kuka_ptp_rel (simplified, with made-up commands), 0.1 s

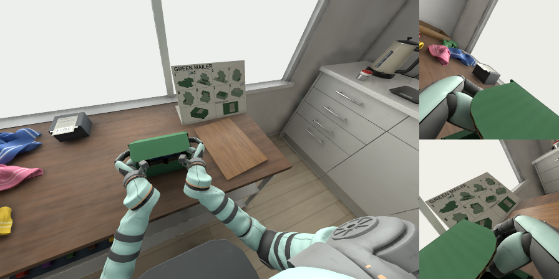R joints 14 5 -29 115 -34 -71 154, 534 -109 871, 89 39 -24, 40 -92 0, 11, tips 13 28 103, 19 53 105, 4 51 105. L joints 16 -1 -28 110 -39 -70 154, 548 94 872, 90 -36 -24, -37 -93 0, 0, tips 13 -32 104, 17 -45 104, 3 -44 104. Torso joints 197. Base. Head -22 39. Camera 167 -32 1314, 59 -29 -75, -36 -93 7

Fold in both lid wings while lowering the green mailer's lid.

R: PTP_REL {A1 -2.15, A2 1.76, A3 0.06, A4 2.91, A5 0.81, A6 0.00, A7 -0.30}
R: GRIP(43.9)
R: SET_thumb({thumb_x 0.0, thumb_y -3.2, thumb_z 0.0})
R: SET_index({index_x -0.5, index_y 5.4, index_z -0.2})
R: SET_middle({middle_x -0.5, middle_y 4.4, middle_z -0.6})
L: PTP_REL {A1 0.02, A2 -0.01, A3 -0.01, A4 -0.05, A5 -0.02, A6 0.00, A7 0.02}
